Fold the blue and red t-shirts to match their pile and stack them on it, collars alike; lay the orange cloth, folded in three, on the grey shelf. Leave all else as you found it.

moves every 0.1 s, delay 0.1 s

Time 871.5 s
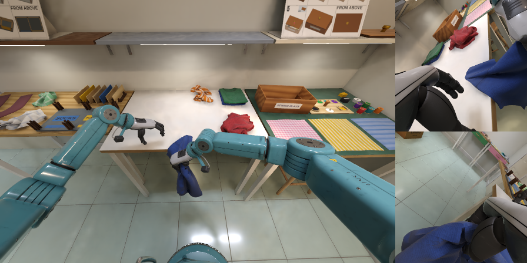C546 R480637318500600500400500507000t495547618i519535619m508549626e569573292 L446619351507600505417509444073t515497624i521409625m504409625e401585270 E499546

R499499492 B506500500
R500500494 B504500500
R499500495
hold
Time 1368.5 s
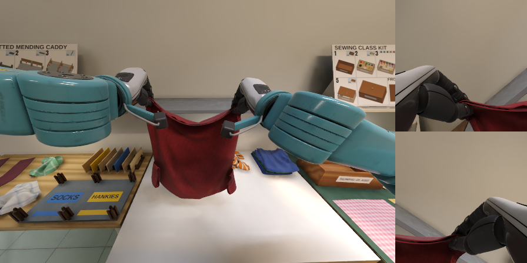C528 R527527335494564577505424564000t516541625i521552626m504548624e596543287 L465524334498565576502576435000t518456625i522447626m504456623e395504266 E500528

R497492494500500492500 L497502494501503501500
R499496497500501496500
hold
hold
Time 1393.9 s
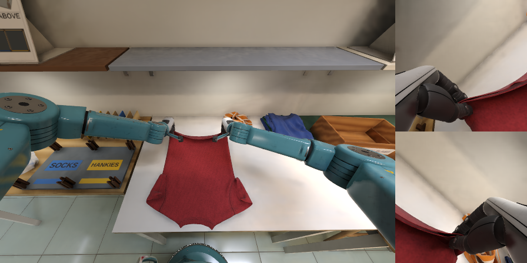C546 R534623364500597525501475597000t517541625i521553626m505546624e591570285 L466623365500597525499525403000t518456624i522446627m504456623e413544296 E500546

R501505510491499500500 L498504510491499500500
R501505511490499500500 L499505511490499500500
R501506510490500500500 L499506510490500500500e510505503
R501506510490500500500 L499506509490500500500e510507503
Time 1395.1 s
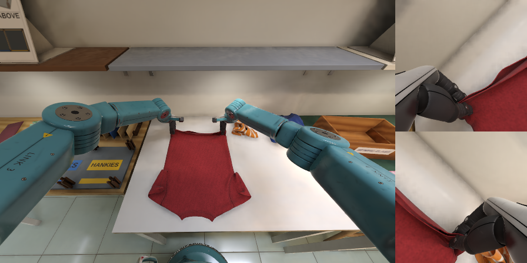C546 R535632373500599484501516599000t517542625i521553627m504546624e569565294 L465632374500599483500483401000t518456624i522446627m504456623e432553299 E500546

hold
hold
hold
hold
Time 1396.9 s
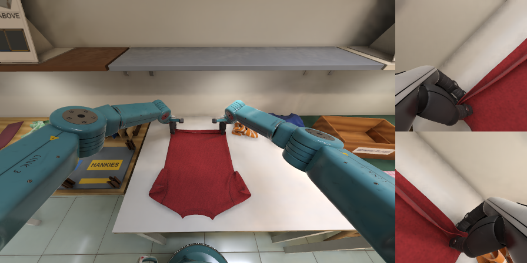C546 R535634375500599489501511599010t516536624i521561625m504562625e569566294 L465634376500599488499488401010t516464624i522439626m504438626e432554299 E500546

R499501507506500500500t499490500i500508499 L499501507506500500500t499511500i499492499m500494498
R499501507505500500500i500502499m500502500 L500501507505500500500t500503500i500499499m500499499
R500500507505500500500 L500500507505500500500t500499500
R500500506505500500500 L500500507505500500500
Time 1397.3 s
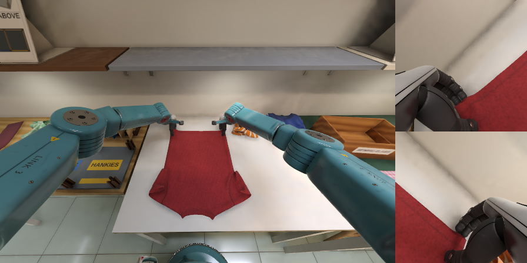C546 R535634379500600496501504600037t515521624i521573625m504572625e568567293 L465634379500600497499497400037t515480624i521427625m504428625e432555298 E500546

R500499504505500500500t500501500 L500499505505500500500t500499500
R500497503505500500500 L500497503505500500500
R500493501506500500500 L500492501506500500500
R501489499506500500500e517496498 L500488498506500500500
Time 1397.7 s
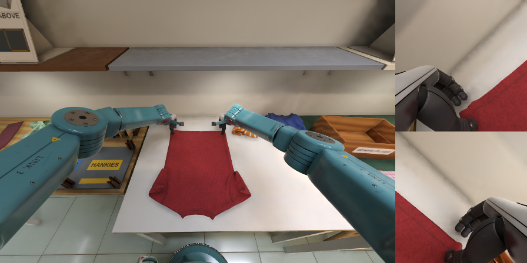C546 R535633381500600504501496600035t515522624i521572625m504572625e571568293 L465633381500600504499504400035t515479624i521428625m504428625e430553299 E500546

R500484495507500500500 L500484494506500500500
R500480492507500500500 L499481492507500500500
R500479487507500500500 L500479488507500500500
R500478485506500500500 L500478485506500500500
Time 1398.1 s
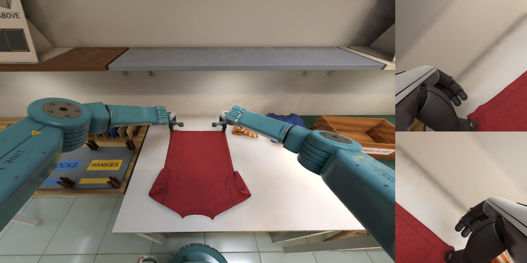C546 R535626379500599515501485599035t515522624i521572625m504572625e581566291 L465626379500599515499515401035t515478624i521428625m504428625e422546298 E500546

R500481484505500500500 L500481484506500500500
R500486485505500500500 L500486485505500500500
R500493491 L500493491
L500497497
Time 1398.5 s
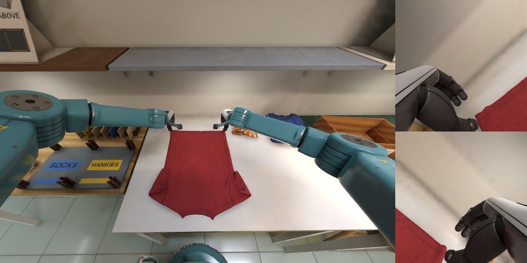C546 R535618372500597523501477597035t515522624i521572625m504572625e588566288 L465619373500597523499523403035t515478624i521428625m504428625e415543296 E500546

hold
R500500500
hold
B507500500
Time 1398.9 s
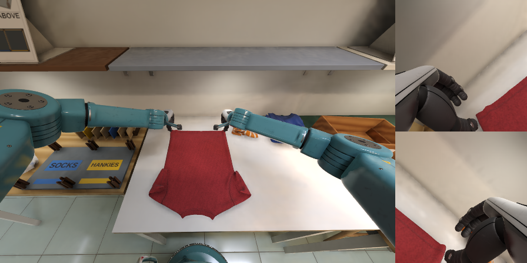C546 R535618372500597523501477597035t515522624i521572625m504572625e588566288 L465618373500597523499523403035t515478624i521428625m504428625e414542296 E500546

B517500500
B521501500
B514501500
L500499499
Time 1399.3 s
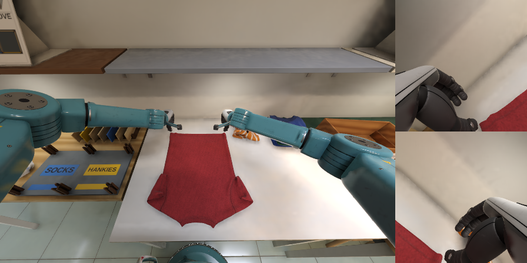C546 R535619372501598522501478598035t515522624i521572625m504572625e588566287 L465619372500598522499522402035t515478624i521428625m504428625e415542295 E500546

hold
hold
hold
hold
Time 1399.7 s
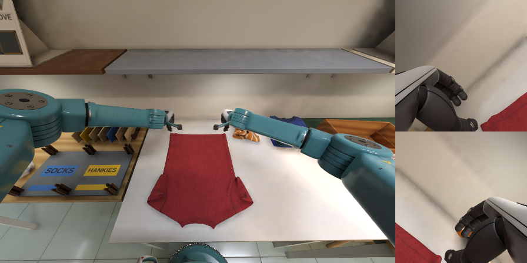C546 R535618372501597523501477597035t515522624i521572625m504572625e588566288 L465618373500597522499522403035t515478624i521428625m504428625e415542296 E500546

hold
hold
hold
R499499496500496500500 L500500500500502500500
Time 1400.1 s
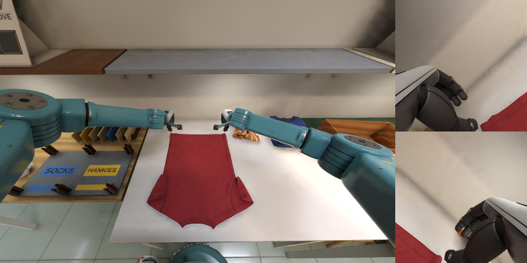C546 R535618372501597523501477597035t515522624i521572625m504572625e588566288 L465618373500597522499522403035t515478624i521428625m504428625e415542296 E500546

R497497490499492500500 L500500499499505500500
R494495485499488500500 L500500499499508500500
R492495482499485500500 L499500499499510500500
R491496479499484500500 L499500499498511500500
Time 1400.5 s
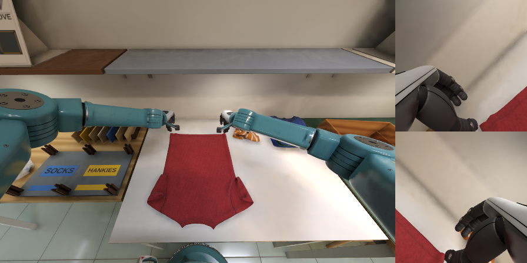C546 R532617366497598522484478596035t515522624i521572625m504572625e594565286 L465618372502598521489521403035t515478624i521428625m504428625e412542296 E500546

R490496478499484500500 L500500499498512500500
R489496478498484499500 L500500499498512500500
R487496477498484499500 L500500498498512500500
R485497476499484500500e509491498 L500500498498512500500e497497498
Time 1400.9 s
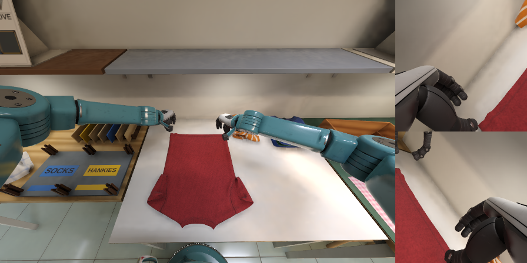C546 R527615357493598519462480590035t515522624i521572625m504572625e599562284 L465618372505598517471518406035t515478624i521428625m504428625e411539295 E500546

R485498475499484500500 L500501497498513501500
R483498474498484500500 L500501497498513501500e500496500
R482498473498484500500 L500501497498513500500e503493501
R483499475499486500500 L500502497498512500500e508489503
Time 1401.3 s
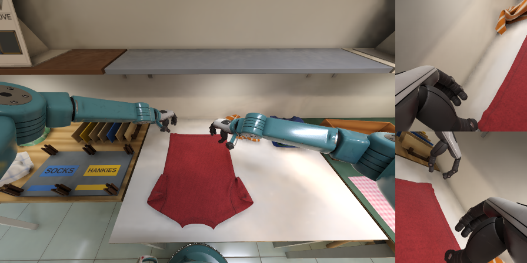C546 R520614345490598515441482579035t515522624i521572625m504572625e601559283 L465619370507599513454515413035t515478624i521428625m504428625e411538295 E500546

R485500478499488500500 L500500499499511501500e508491503
R485500479499489500500 L501500499499510501500
R481500475499487499500 L501500498499512501500
R476502470498485499500 L500503496498515502500
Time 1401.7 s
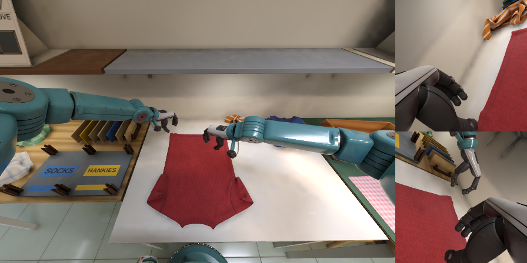C546 R513614335488599512428483567035t515522624i521572625m504572625e601558283 L465619369508599510440513421035t515478624i521428625m504428625e410540295 E500546

R473502468498485498500 L500503496498516502500
R472503468498486498500 L501504496498516502500
R471504468498486497500 L502504496499515502500
R470505469498487497500 L502505496499515502500
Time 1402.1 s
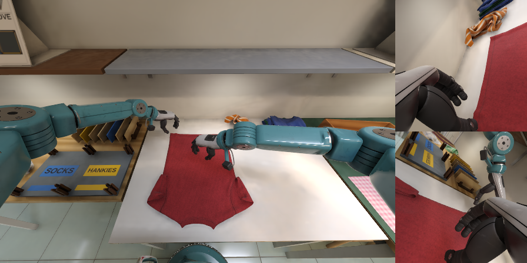C546 R500615321489599507414487550035t515522624i521572625m504572625e595558287 L466620368507600506423509437035t515478624i521428625m504428625e408550293 E500546

R470505470498488497500e475498513 L503505496499515502500
R470506470498488496500e473499513 L503505496498514503500
R469506471499488496500e471501512 L502505496498514503500
R469507471498489496500 L502505496499514503500
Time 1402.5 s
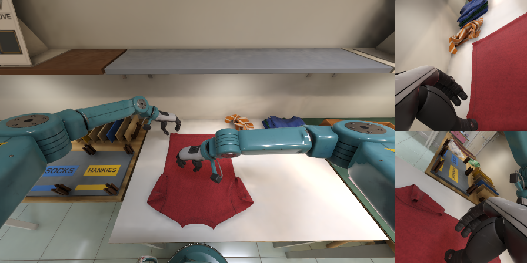C546 R487618308494600503406493534035t515522624i521572625m504572625e584558292 L467622366504600502411505455035t515478624i521428625m504428625e413555294 E500546

R469507472498490496500 L503506496499514503500
R470507473499490496500 L503505496499513503500
R475506478499492497500 L502504496499510502500
R483504485499495498500 L501503497499507501500
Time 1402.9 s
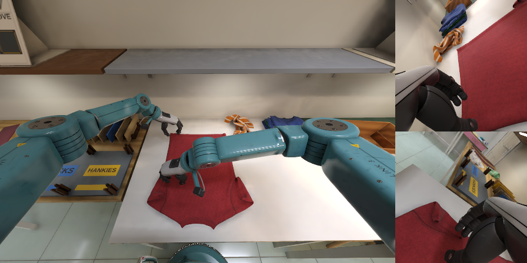C546 R475621297500600500402500520035t515522624i521572625m504572625e570560296 L467625364501600501404501472035t515478624i521428625m504428625e420557296 E500546

R491502492
R498500497500499500500
L500500500500500501500
hold
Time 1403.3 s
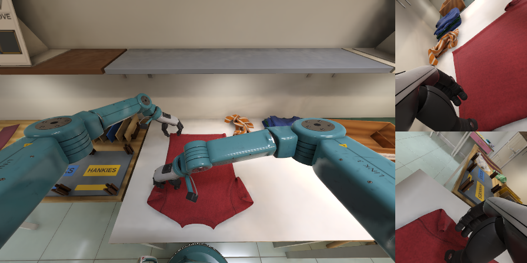C546 R473621295500600500402500518035t515522624i521572625m504572625e568560296 L468625363500600500403500475035t515478624i521428625m504428625e421558296 E500546

R499500500
R497500500500504500500
R495501499500508500500 L500501500
R494501498500511500500 L501502499
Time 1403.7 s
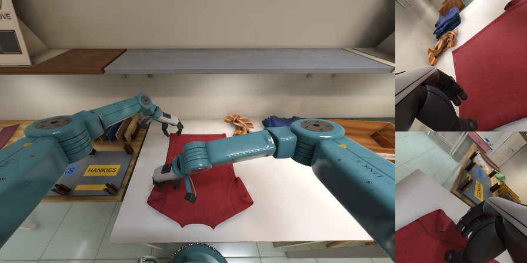C546 R472621295500600500403500524035t515522624i521572625m504572625e567561296 L468625363500600500403500475035t515478624i521428625m504428625e422558296 E500546

R492501497500514500500 L501502498
R490501496500516500500 L500502498
R490502497500516500500 L500503498
R490503497500516501500 L501504498
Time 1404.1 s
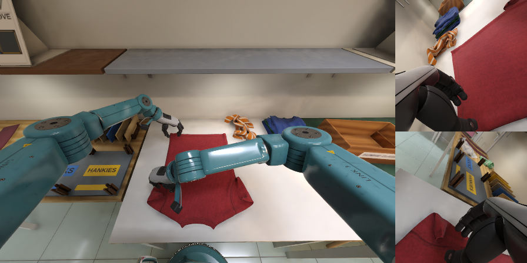C546 R468622293500600499410501544035t515522624i521572625m504572625e562567294 L468626363500600500403500475035t515478624i521428625m504428625e421558296 E500546

R491505497501516500500e484511495 L501505498
R491507497501516500500e483510495 L501507498
R491510497500515500500 L501509498
R494513498500510500500 L501512498
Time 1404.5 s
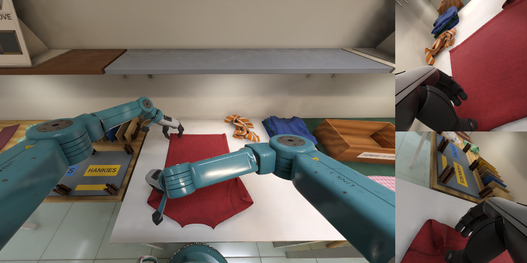C546 R464625292500600500423500564035t515522624i521572625m504572625e555572292 L468629362500600500403500475035t515478624i521428625m504428625e421560295 E500546

R498516499 L500512499
R499517499500501500500 L500511500
R500517500 L501510500
R500513500 L500508500
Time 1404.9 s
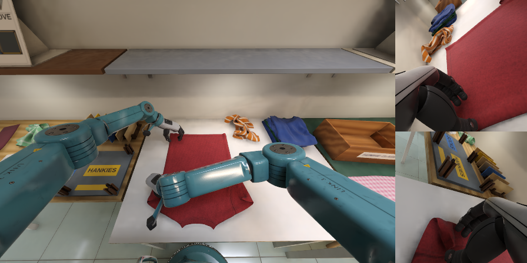C546 R463632292500600500426500567035t515522624i521572625m504572625e554577289 L468634361500600500403500475035t515478624i521428625m504428625e424563295 E500546

R500509500 L500506500
R500504500
hold
hold
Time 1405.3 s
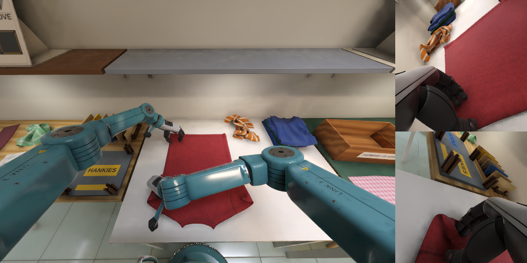C546 R463634292500600500426500567035t515522624i521572625m504572625e554578289 L469635361500600500403500475035t515478624i521429625m504429625e425564295 E500546

R499500499t500504500i500496500m500495500 L501501500t500495500i500504500m500504500
R498500498 L502501501
R498500497m500495500 L503501501t500495500m500504500
R498500497t500503500i500496500m500495500 L503501501t500495500i500504500m500504500
Rt500503500m500495500 L503501501m500504500
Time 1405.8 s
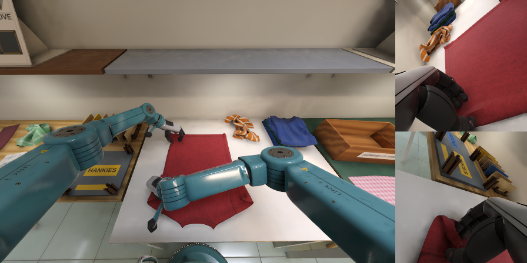C546 R463634291500600500426500567027t515526624i521569625m504567625e553578289 L469635362500600500403500475027t515474624i521432625m504433625e426564295 E500546

R500501499i500496500m500495500 L504501501t500495500i500503501m500504501
Rt500503500i500496500m500495500 L504501501t500495500i500504501m500504501
Rt500503500i500496500m500495500 L503501501t500495500i500504500m500504500
Rt500503500i500496500m500495500 L503501501t500495500i500505500m500505500
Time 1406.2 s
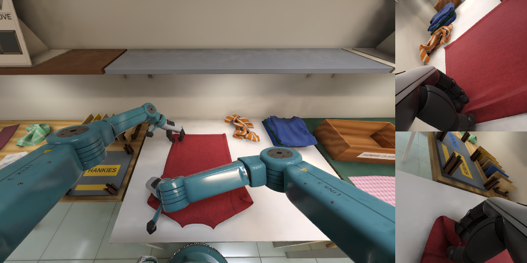C546 R463635291500600500426500567019t515529624i521564625m504561626e553578288 L471635362500600500403500475016t515469625i521438626m504438625e428564296 E500546

Rt500504500i500496500m500494499 L503501501t500495500i500505500m500505500
R501500500i500496500m500494499 L503501501t500495500i500505500m500505500
Rt500504500i500496500m500495500 Lt500494500i500505500m500505500
Rt500504500i500496500m500496500 L501502500t499494499i500506500m500505500
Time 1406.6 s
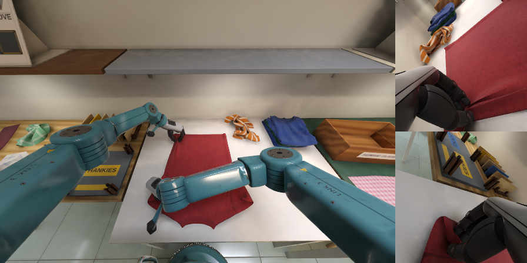C546 R463635291500600500426500567010t516532624i521560625m504555625e553578288 L472635363500600500403500475006t516465625i521443626m504444625e430564296 E500546

Ri500495500m500496500 Lt499493499m500505500
Rt499504500i500495500m500495500 Lt499492499i500507499m500505500
Rt499504500i500495500m500495500 Lt500497499i500507498m500506499
Rt500505500i500494500m500495500 Lt500495499i499505499m500502499
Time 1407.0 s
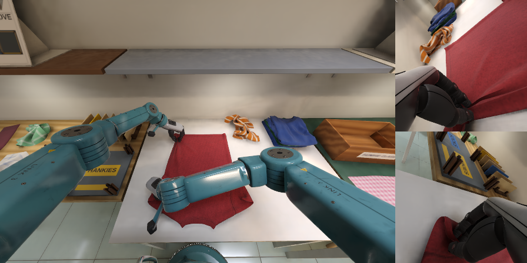C546 R463635291500600500426500567002t515536624i521555626m504550626e553578289 L472635363500600500403500475001t515463626i522447626m504448626e430564296 E500546

Rt500506500i500494500 Lt501483494i498510496m500505497
Rt500507499i500493498 L499502500t503471488i497517492m501508495
Rt501515495i499490496m500494497 Lt504463483i497523489m501512494
Rt502527489i497482492m501490494
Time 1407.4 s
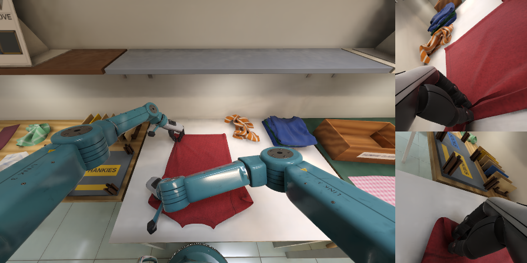C546 R463634291500600500426500567000t515536626i522552626m504549627e553578289 L472635363500600500403500475000t516463625i524449626m505449626e430564296 E500546

Rt504536483i496477489m501487492 Li494521490m500511494
Rt503533484 Li496522489
R500497500 L500501500i496522489
R500492500500499500500 Lm500511494
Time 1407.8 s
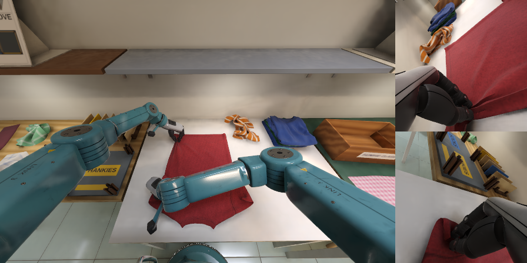C546 R463634291500600500426500567000t515539625i523551626m505542623e553578289 L472635362500600500403500475000t515462625i522449626m505449626e429564296 E500546

R501486501500498500500 L500499501
R502480502500497500500e503486508 L501497501
R503478502500497500500e504484509 L501496500t504464483i497523489
R504478502500496500500 L501496500
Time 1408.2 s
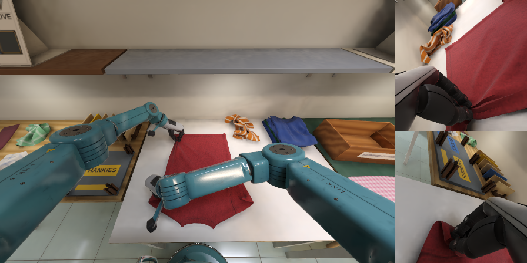C546 R463627291500600500424500565000t515539625i523551626m505542623e554573291 L473634362500600500403500475000t515462625i522448626m503451625e429563296 E500546

R505478502500496500500 L502495500
R506478503500496500500 L502495500e499493502
R507479503500496500500 L503495500e499493502
R509479503500495500500 L503495501
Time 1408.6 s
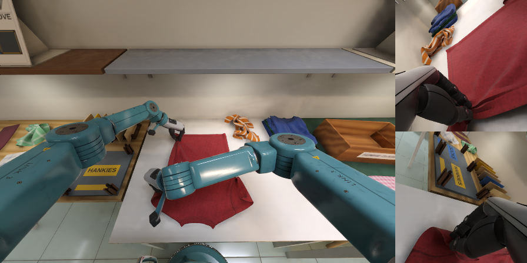C546 R466618292500600500420500560000t515539625i523551626m505542623e558568294 L473633362500600500403500475000t515461625i521448626m502451625e428561296 E500546

R511481503500495499500m500494497 L504496500
R513482503500495500500 L505495500
R515484503499495500500 L505496500
R517485503499496500500 L506497500
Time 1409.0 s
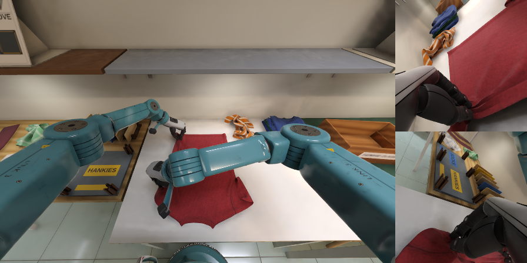C546 R471610293500600500416500554000t515541624i523552626m505540622e565562296 L475631362500600500403500475000t515461625i521448626m502451625e428560297 E500546

R518487504500496500500 L507498500
R519490503500496500500 L507498500
R517492502500497500500e519489500 L506498500
R514495502500498499500 L505499500
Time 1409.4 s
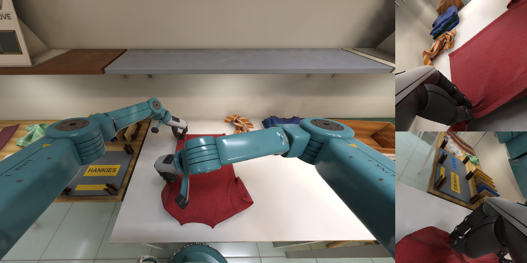C546 R479605295500600500413500549000t515541624i523552626m505540622e573558296 L478629362500600500403500475000t515461625i521448626m502451625e429560297 E500546

R508498501
R503500501499499500500
R500500500
R500500500500500500500
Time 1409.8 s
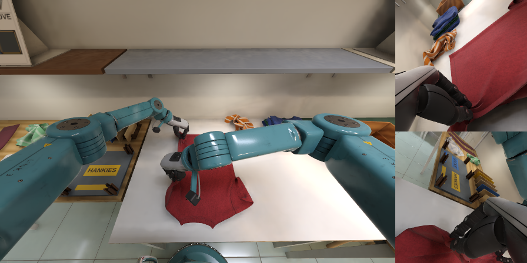C546 R482604295500600500412500547000t515541624i523552626m505540622e576557295 L479629362500600500403500475000t515461625i521448626m502451625e429559297 E500546

hold
hold
hold
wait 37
R505501500 L501501500
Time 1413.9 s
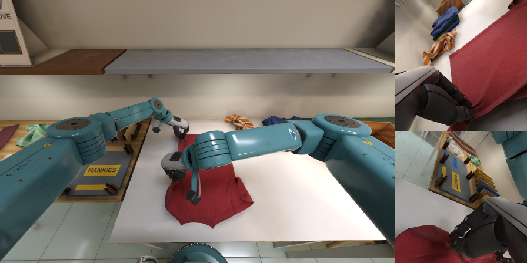C546 R482604295500600500412500548000t515541624i523552626m505540622e576557295 L479629362500600500403500475000t515461625i521448626m502451625e429559297 E500546

R511502500500499500500 L502501500
R517504501 L504501500
R520505501500498500500 L504502500
R521507501 L503502500
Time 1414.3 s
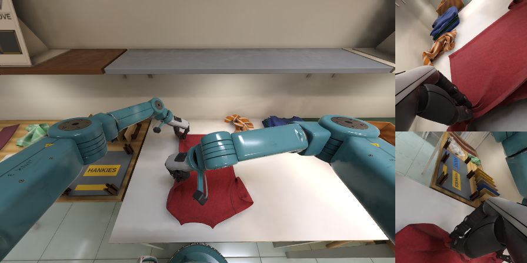C546 R487605295500600500411500547000t515541624i523552626m505540622e583557293 L480630362500600500403500475000t515461625i521448626m502451625e431560297 E500546

R521508502500499500500 L503502500
R521509501 L504502500
R520511501499499500500 L504503500
R519512501 L503502500
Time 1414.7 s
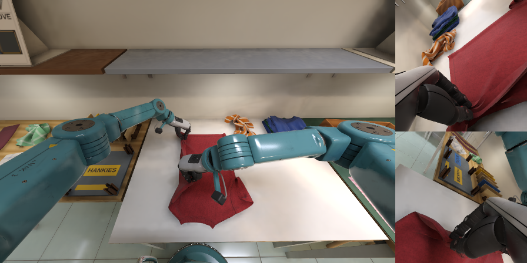C546 R496609296500600500411500545000t515541624i523552626m505540622e592559289 L482631362500600500403500475000t515461625i521448626m502451625e433561297 E500546

R518513501 L503502501
R517515501 L503502501
R516516501 L503503500
R515517501 L503503500
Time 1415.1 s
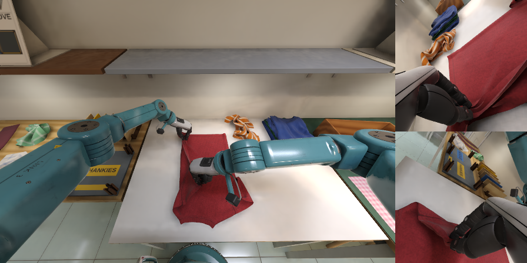C546 R504615296500600499410500544000t515541624i523552626m505540622e599561284 L483632362500600500403500475000t515461625i521448626m502451625e435561297 E500546

R514518501 L503503500
R513519501e510504491 L502502500
R512519500e509504492 L502502500
R511519500e508506491 L503503500
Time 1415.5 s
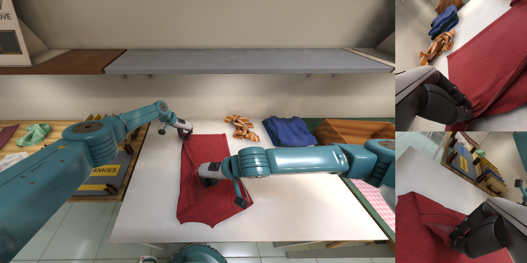C546 R510623296500600499410500544000t515541624i523552626m505540622e604563280 L484633362500600500403500475000t515461625i521448626m502451625e436562297 E500546

R510520500e506507492 L503503500
R508516500e504505494 L502502500
R505511500 L501502500
R502506500
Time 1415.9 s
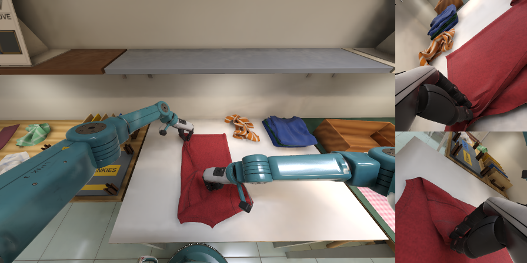C546 R513630296500600499410500544000t515541624i523552626m505540622e606565277 L485634362500600500403500475000t515461625i521448626m502451625e438563297 E500546

hold
hold
hold
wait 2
L501500503
